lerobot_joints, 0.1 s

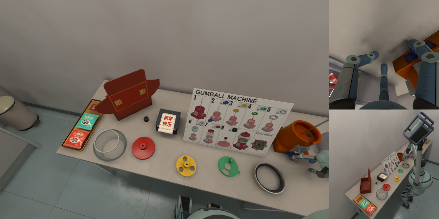R joints 50 47 95 22 28 -84, 350 -425 25, 13 -3 -99, 96 27 12, 61, tips 0 -23 147, 62 30 147, -20 11 146. Torso joints 278. Base. Camera 41 226 736, 55 12 -83, 22 -98 0
{"j1.pos": 50.0, "j2.pos": 47.2, "j3.pos": 94.8, "j4.pos": 22.4, "j5.pos": 28.4, "j6.pos": -84.4, "grip.pos": 43, "thumb_x.pos": 0.0, "thumb_y.pos": -22.8, "thumb_z.pos": 146.8, "index_x.pos": 62.2, "index_y.pos": 29.9, "index_z.pos": 147.2, "middle_x.pos": -20.2, "middle_y.pos": 11.5, "middle_z.pos": 146.3, "t1.pos": 277.5, "forward.pos": 0.0, "left.pos": 0.0, "turn_left.pos": 0.0}

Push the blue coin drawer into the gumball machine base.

{"j1.pos": 50.2, "j2.pos": 47.1, "j3.pos": 95.2, "j4.pos": 22.7, "j5.pos": 28.0, "j6.pos": -84.5, "grip.pos": 45, "thumb_x.pos": 0.0, "thumb_y.pos": -22.7, "thumb_z.pos": 146.8, "index_x.pos": 59.7, "index_y.pos": 43.9, "index_z.pos": 144.6, "middle_x.pos": -19.5, "middle_y.pos": 11.4, "middle_z.pos": 145.8, "t1.pos": 277.6, "forward.pos": 0.1, "left.pos": 0.0, "turn_left.pos": 0.0}
